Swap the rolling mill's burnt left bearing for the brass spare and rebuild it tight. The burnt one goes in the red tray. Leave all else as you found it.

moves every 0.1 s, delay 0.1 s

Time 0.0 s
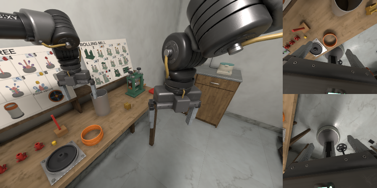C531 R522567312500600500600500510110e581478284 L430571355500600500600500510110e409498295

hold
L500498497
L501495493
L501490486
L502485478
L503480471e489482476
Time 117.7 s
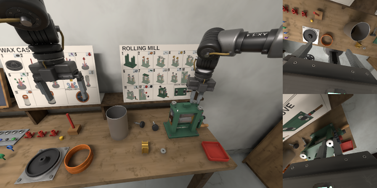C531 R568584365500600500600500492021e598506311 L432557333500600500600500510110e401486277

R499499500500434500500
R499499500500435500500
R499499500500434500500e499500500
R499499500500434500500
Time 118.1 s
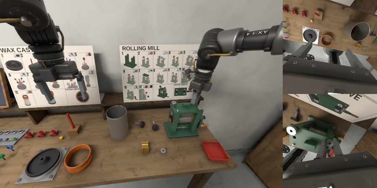C531 R568584365500600500570500572021e596503309 L432557333500600500600500510110e401486277

R499499500500434500500e501502501
R499499500500434500500
R499499501500435500500e501501501
R499499501500434500500
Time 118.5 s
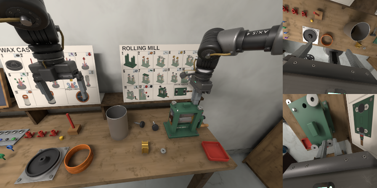C531 R568584365500600500489500599021e596503309 L432556333500600500600500510110e401486277

R499499501500434500500e500501501
R499499501500435500500e500501501
R499499501500434500500
R499499501500434500500e499499500
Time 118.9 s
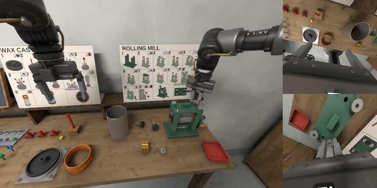C531 R568584365500600500416500555021e596503309 L432557333500600500600500510110e400486277

R499499501500434500500e499500500 L499500500
R499499501500435500500e501503502
R499499501500434500500
R499499501500434500500e500500500
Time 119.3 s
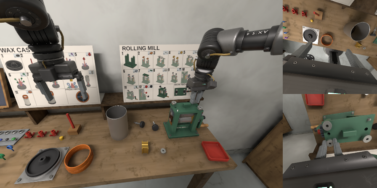C531 R568584365500600500405500470021e596503309 L432556333500600500600500510110e400486277

R498499501500434500500
R498499501500434500500e501502501
R498499501500434500500
R498499501500434500500e501502501
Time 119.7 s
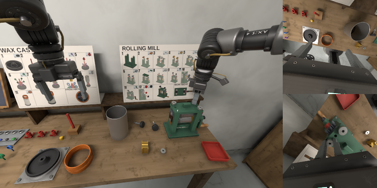C531 R568584365501600500462500407021e596503309 L432556333500600500600500510110e400486277

R498499501500434500500
R498499501500434500500e499499500
R498499501499438500500
R498499500499459500500
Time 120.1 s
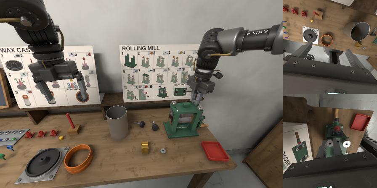C531 R568584365500600500556500417021e596502309 L432557333500600500600500510110e400486277

R498499500500482500500
hold
R499499500 L500500500
hold
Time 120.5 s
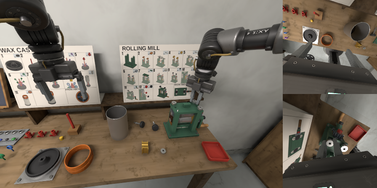C531 R568584365500600500569500427021e595502308 L432557333500600500600500510110e400486277

R499499500500500500513
hold
hold
hold
R500500500500514500500
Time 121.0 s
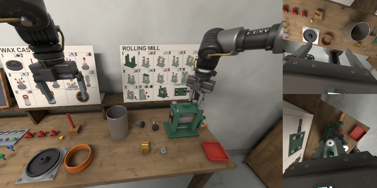C531 R568583365500600500569500427034e596502308 L432557333500600500600500510110e401486277

R500500500500538500500
R500501500500558500500
R500500500500566500500
R500500500500566500500
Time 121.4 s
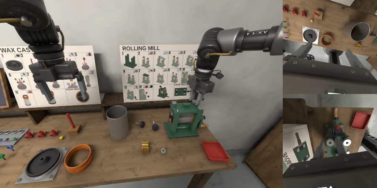C531 R568584365500600500522500403034e597504309 L432557333500600500600500510110e401486277

R501500500500567500500e503505502
R500500499500567500500
R500500499500567500500e500499499
R500500500500567500500e500500500
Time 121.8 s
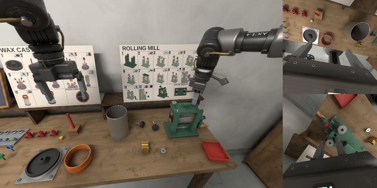C531 R568583365500600500438500421034e598506311 L432557333500600500600500510110e401486277

R500500500500567500500e499497498
R500500500500567500500
R500500500500567500500e500499499
R500500500500567500500
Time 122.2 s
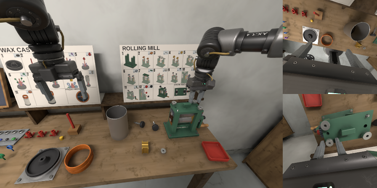C531 R568583365500600500400500500034e598506311 L432556333500600500600500510110e401486277

R500499499500566499500e499498499
R500500499500567499500e500500500
R500499500500567499500e499497498
R500500500500568500500e501500499
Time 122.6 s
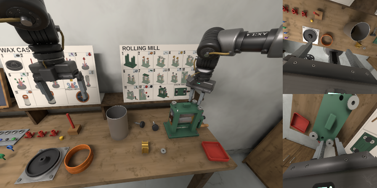C531 R568584365500600500447500585034e598506311 L432557333500600500600500510110e401486277

R500500500500567500500e500499499
R500500500500567500500e501501500
R500500500500567500500e500499499
R500500500500567500500e500499499
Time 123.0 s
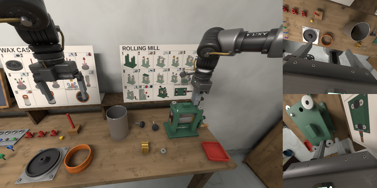C531 R568584365500600500522500597034e598506311 L432557333500600500600500510110e401486277

R500500500500567500500e499499499
R500499500500554500478
R500500500500529500500
hold
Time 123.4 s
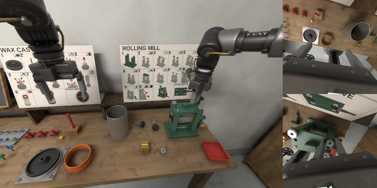C531 R568583365500600500585500553027e598506311 L432556333500600500600500510110e401486277

R500500499500501500500
hold
hold
R500500499500486500500
R500500499500463500500
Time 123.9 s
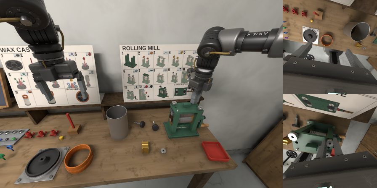C531 R568583365500600500586500551022e599507311 L432556333500600500600500510110e401486277

R500500499500443500500e494490495
R500500500500435500500
R500500500500433500500e495493497
R500500500500433499500
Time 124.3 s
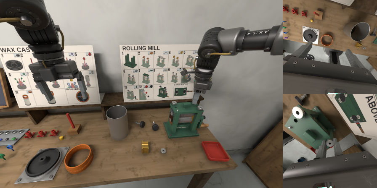C531 R568583365500600500530500595022e597504309 L432556333500600500600500510110e401486277

R500500500500433500500e500500500
R500500500500434500500
R500500501500433500500e501501501
R500500501500433500500 L499500500
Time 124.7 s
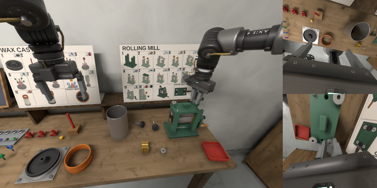C531 R568583365500600500444500583021e596503309 L432556333500600500600500510110e401486277

R499500501500432500500e500501501
R499500501500433500500e501503501
R499500502500433500500
R499500502500433500500e499500501
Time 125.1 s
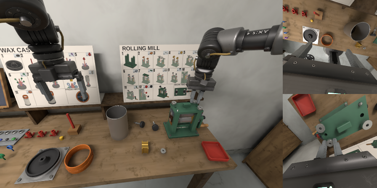C531 R568583365500600500400500507021e596503309 L432557333500600500600500510110e400486277

R499500502500433500500
R498500502500433500500e501502501
R498500501500433500500
R498500501500433500500e501502501
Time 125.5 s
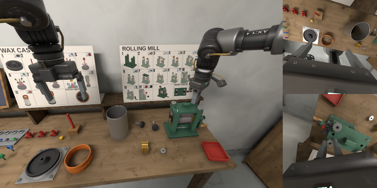C531 R568583365501600500441500419021e596503309 L432557333500600500600500510110e400486277

R498500501500433500500
R498500501500432501500e501502502
R498500501500433500500
R498500501499433500500e498499500
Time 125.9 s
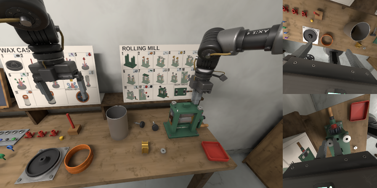C531 R569583365500600500516500401021e596503309 L432557333500600500600500510110e400486277

R498500500499447500500
R498500500499470500500 L500500500
hold
hold
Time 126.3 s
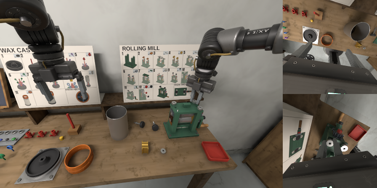C531 R569583365500600500568500427021e596502308 L432557333500600500600500510110e400486277

hold
R498500500500500500513
hold
hold
hold
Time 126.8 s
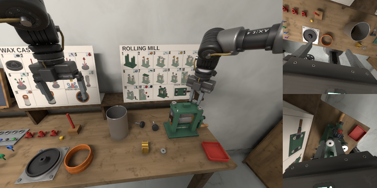C531 R568583365500600500569500428034e596502308 L432557333500600500600500510110e401486277

R500500500500514500500 L500500500
R501500500500538500500
R501500500500557500500
R500500500500565500500
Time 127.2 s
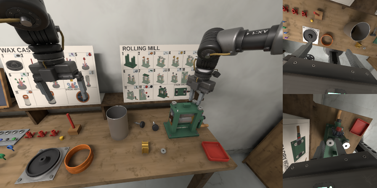C531 R568583365500600500543500410034e596503309 L432557333500600500600500510110e401486277

R500500499500567500500e506509504
R500500500500567500500e503505502
R500500499500566500500e501501500
R500500500500567500500e501501500
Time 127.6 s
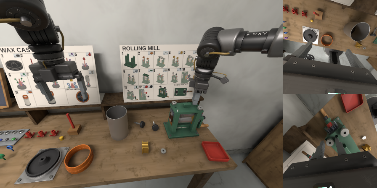C531 R568583365500600500457500410034e598506311 L432557333500600500600500510110e401486277

R500500500501567500500e501499499
R500500500501567500500e501500499
R500500499500566500500e500499499
R500500499500568500500e500501500
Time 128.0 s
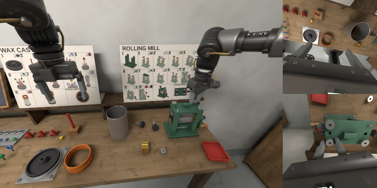C531 R568583365500600500403500477034e598506311 L432557333500600500600500510110e401486277

R500499500500568500500e499499500
R500500500500567500500e500501501
R500500500500566500500e500500500
R500500500500567500500e500501501
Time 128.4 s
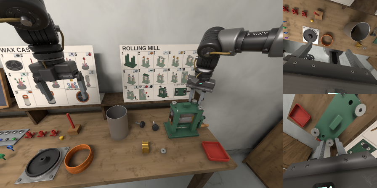C531 R568583365500600500422500562034e598506311 L432557333500600500600500510110e401486277

R500500500500567500500e500499500
R499500500500567500500e500500500
R500500500500567500500e500500500
R500500500500567500500e500501500
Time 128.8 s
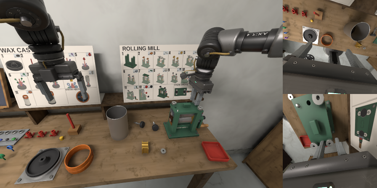C531 R568583365500600500500500600034e598506311 L432557333500600500600500510110e401486277

R500499500500567500500e499498499
R500500499500567500500e500500500
R500499499500553500478
R500500500500530500500
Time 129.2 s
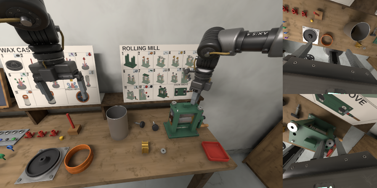C531 R568583365500600500578500563034e598506311 L432557333500600500600500510110e401486277

hold
hold
hold
hold
R500500500500486500500
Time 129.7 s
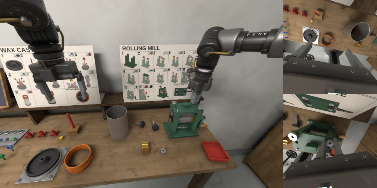C531 R568583365500600500587500550022e599507311 L432557333500600500600500510110e401486277

R500500500500463500500
R499500500500443500500e494490495
R500500500500435500500
R500500500500433500500
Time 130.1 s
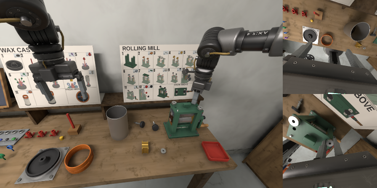C531 R568583365500600500550500587022e598505310 L432557333500600500600500510110e401486277

R500500500500434500500e497496498
R500500500500433500500e500500500
R500500500500433500500
R500500501500433500500e500501501
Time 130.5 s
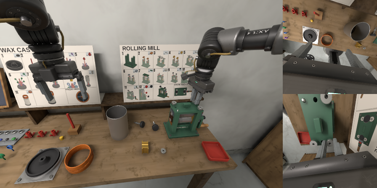C531 R568583365500600500464500593022e596503309 L432557333500600500600500510110e401486277

R500500501500432500500
R500500501500432500500e501502501
R500500501500432500500
R499500501500433500500e500501501
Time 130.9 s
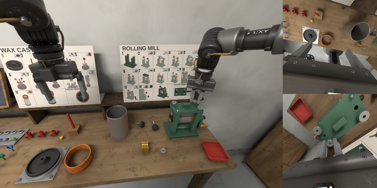C531 R568583365500600500402500518022e596503309 L432557333500600500600500510110e401486277

R499500502500433500500
R499500501500434500500e500501501
R499500501500433500500e502502501
R499500501500433500500
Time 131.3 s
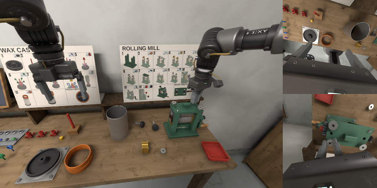C531 R568583365500600500417500444021e596502309 L432557333500600500600500510110e401486277

R499500501500432500500e501502500
R499500501500433500500
R499500501500433501500e502502500
R499500501500433501500
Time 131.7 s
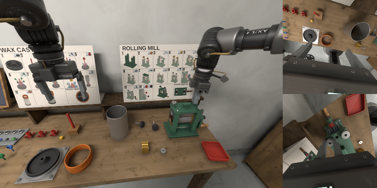C531 R568583365501600500493500400021e596503309 L432556333500600500600500510110e401486277

R499500501500433500500
R499500501500447500500e497496499
R499500500500470500500
hold
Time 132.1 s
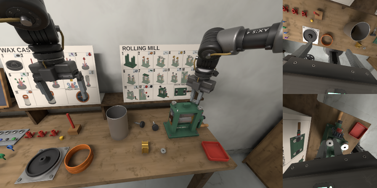C531 R568583365500600500567500426021e595501308 L432557333500600500600500510110e401486277

hold
hold
R499500500500500500513
hold
hold
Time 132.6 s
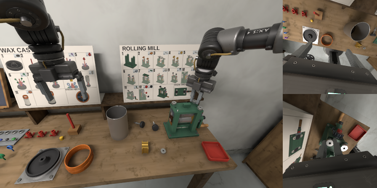C531 R568583365500600500568500427022e595501308 L432557333500600500600500510110e400486277

R500500500
R500500500500513500500
R501500500500537500500
R500500500500557500500
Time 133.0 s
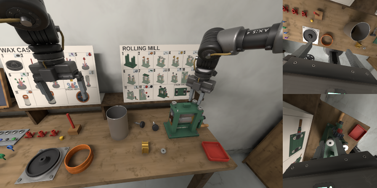C531 R568583365500600500565500424034e595502308 L432557333500600500600500510110e401486277

R500500500500566500500
R500500500500567500500
R501500500500567500500e503504502
R500500500500566500500
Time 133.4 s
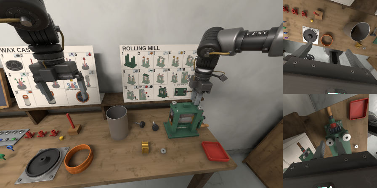C531 R568583365500600500489500401034e598506311 L432557333500600500600500510110e401486277

R500500499500567500500e500498498
R500500500501567500500
R500499500501567500500e499498498
R500500500500567500500
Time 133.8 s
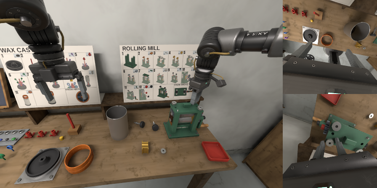C531 R568583365500600500416500446034e598506311 L432557333500600500600500510110e401486277

R500500499500567500500e498498499
R500500500500567500500
R500500500500567500500e499497499
R500500500500567500500
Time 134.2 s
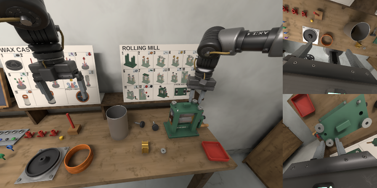C531 R568583365500600500406500533034e598506311 L432556333500600500600500510110e401486277

R500500499500566500500e499497499
R500500499500567500500
R500499500500567500500e498497499
R500500500500567500500
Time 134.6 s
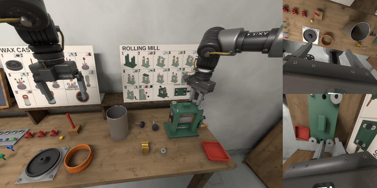C531 R568583365500600500466500594034e599506311 L432557333500600500600500510110e401486277

R500500500500567500500e498497499
R500500500500567500500e499499499
R500499500500567500500e498497498
R500500499500554500478
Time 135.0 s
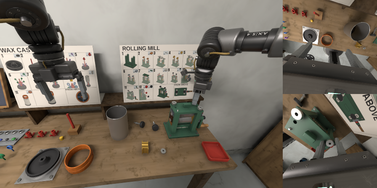C531 R568583365500600500553500585034e598506311 L432557333500600500600500510110e401486277

R500500500500529500500
hold
R500500500500501500500
R500500500500486500500
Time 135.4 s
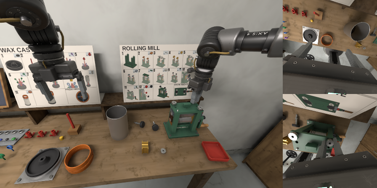C531 R568583365500600500587500550022e598506311 L432557333500600500600500510110e401486277

R500500500500463500500e496493496
R500500500500442500500
R500500500500434500500
R500500500500434500500
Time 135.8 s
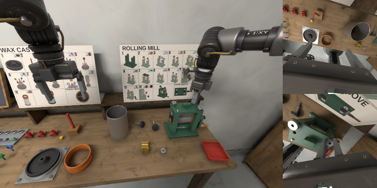C531 R568583365500600500550500587022e597503309 L432556333500600500600500510110e401486277

R500500500500434500500e498497499
R500500500500433500500e500500501
R500500500500433500500
R500500501500434500500e499499500
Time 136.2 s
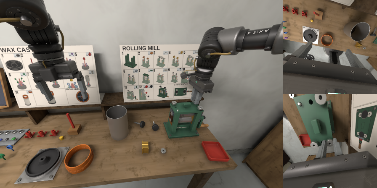C531 R568583365500600500474500596022e596503309 L432556333500600500600500510110e401486277

R500500501500434500500e500502501
R500500501500433500500
R500500501500432500500e501501501
R499500501500433500500
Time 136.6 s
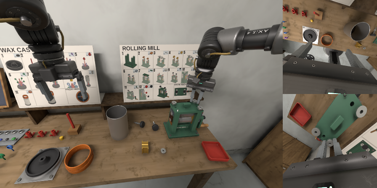C531 R568583365500600500408500540021e596502309 L432556333500600500600500510110e401486277

R499500501500433500500e501501501
R499500501500433500500
R499500501500432500500e500502501
R498500501500433500500e501502501 L499500500
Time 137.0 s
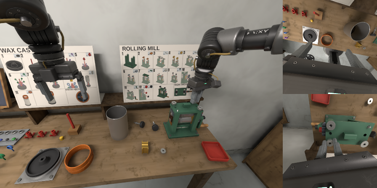C531 R568583365500600500412500453021e596502309 L432557333500600500600500510110e400487277

R498500501500433500500
R498500501500433500500e500501501
R498500501500433500500
R498500501500433500500e500500500
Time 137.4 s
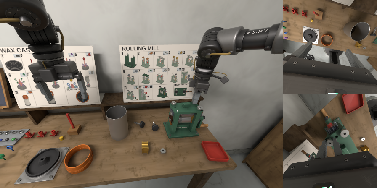C531 R568583365500600500482500402021e596502309 L432557333500600500600500510110e400486277

R498500501500433500500
R498500500499447500500e498499500
R498500500499470500500
hold
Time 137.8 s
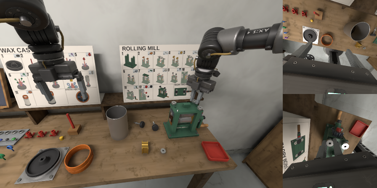C531 R568583365500600501562500422021e595502308 L432557333500600500600500510110e400486277

hold
R499500500500500500500 L500500500
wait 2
R499500500500501500513
hold
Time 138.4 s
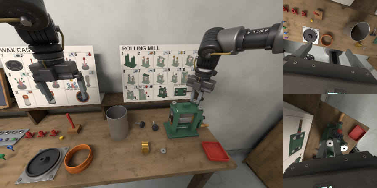C531 R569583365500600500569500427021e596502308 L432557333500600500600500510110e401486277

hold
hold
R500500500500504500500 L500500500
R500500500500525500500
